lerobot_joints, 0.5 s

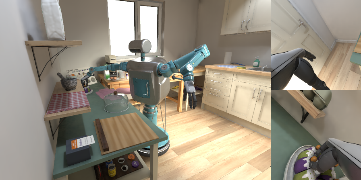R joints 121 113 -108 72 97 -47 -20, 328 -766 108, 4 -4 -100, 90 -42 6, 7, tips 16 31 124, 16 60 125, 7 44 63. L joints 56 132 -54 134 71 -49 73, 349 530 210, 0 0 -100, -73 -68 0, 96, tips 15 12 123, 21 -106 124, 4 -106 125. Torso joints 175. Base. Camera 1177 808 556, -72 -63 -30, -65 76 -2
{"right_j1.pos": 121.2, "right_j2.pos": 113.1, "right_j3.pos": -107.9, "right_j4.pos": 72.0, "right_j5.pos": 96.9, "right_j6.pos": -46.7, "right_j7.pos": -20.2, "right_grip.pos": 7, "right_thumb_x.pos": 15.5, "right_thumb_y.pos": 30.6, "right_thumb_z.pos": 124.0, "right_index_x.pos": 15.6, "right_index_y.pos": 60.0, "right_index_z.pos": 125.1, "right_middle_x.pos": 6.5, "right_middle_y.pos": 44.3, "right_middle_z.pos": 63.2, "left_j1.pos": 55.9, "left_j2.pos": 132.0, "left_j3.pos": -53.8, "left_j4.pos": 134.1, "left_j5.pos": 71.5, "left_j6.pos": -48.6, "left_j7.pos": 72.7, "left_grip.pos": 100, "left_thumb_x.pos": 15.2, "left_thumb_y.pos": 12.0, "left_thumb_z.pos": 123.1, "left_index_x.pos": 21.2, "left_index_y.pos": -105.7, "left_index_z.pos": 124.2, "left_middle_x.pos": 4.1, "left_middle_y.pos": -106.2, "left_middle_z.pos": 125.3, "t1.pos": 175.2, "forward.pos": 0.0, "left.pos": 0.0, "turn_left.pos": 0.0}

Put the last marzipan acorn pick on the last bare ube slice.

{"right_j1.pos": 121.4, "right_j2.pos": 113.0, "right_j3.pos": -108.8, "right_j4.pos": 71.7, "right_j5.pos": 97.3, "right_j6.pos": -45.9, "right_j7.pos": -20.6, "right_grip.pos": 0, "right_thumb_x.pos": 15.5, "right_thumb_y.pos": 35.6, "right_thumb_z.pos": 123.0, "right_index_x.pos": 16.6, "right_index_y.pos": 55.0, "right_index_z.pos": 124.1, "right_middle_x.pos": 6.4, "right_middle_y.pos": 44.3, "right_middle_z.pos": 63.1, "left_j1.pos": 55.9, "left_j2.pos": 132.0, "left_j3.pos": -53.8, "left_j4.pos": 134.2, "left_j5.pos": 71.5, "left_j6.pos": -48.6, "left_j7.pos": 72.8, "left_grip.pos": 100, "left_thumb_x.pos": 15.2, "left_thumb_y.pos": 12.0, "left_thumb_z.pos": 123.1, "left_index_x.pos": 21.2, "left_index_y.pos": -105.7, "left_index_z.pos": 124.2, "left_middle_x.pos": 4.1, "left_middle_y.pos": -106.2, "left_middle_z.pos": 125.3, "t1.pos": 175.2, "forward.pos": 0.1, "left.pos": 0.2, "turn_left.pos": 0.0}
